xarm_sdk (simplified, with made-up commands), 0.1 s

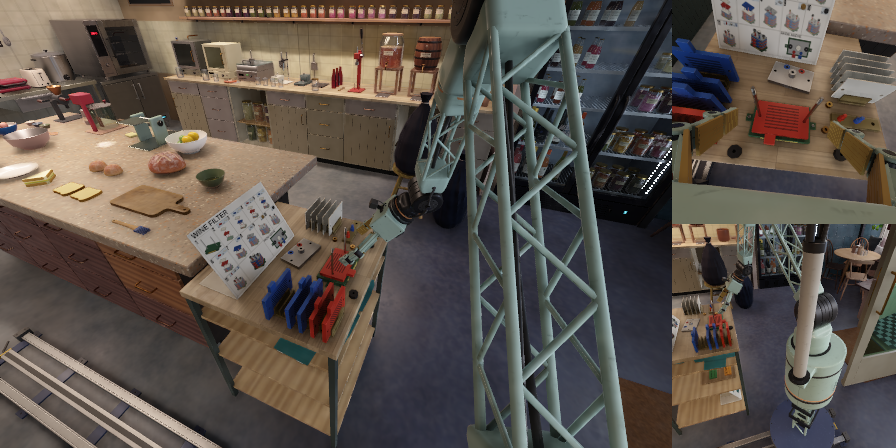R 794 -89 985, 40 47 -79, 78 -63 1, 165. Base. Head -16 37. Camera 64 185 1666, 77 -23 -60, -28 -96 0
arm.set_servo_cartesian([794.2, -89.3, 985.3, 179.3, -38.1, 51.3])
arm.set_gripper_position(796)
base.move(0.0, 0.0, 0.0)
head.move(-16.4, 36.8)

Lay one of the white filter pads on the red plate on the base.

arm.set_servo_cartesian([796.5, -86.4, 987.3, 179.3, -38.1, 51.3])
head.move(-16.3, 36.9)
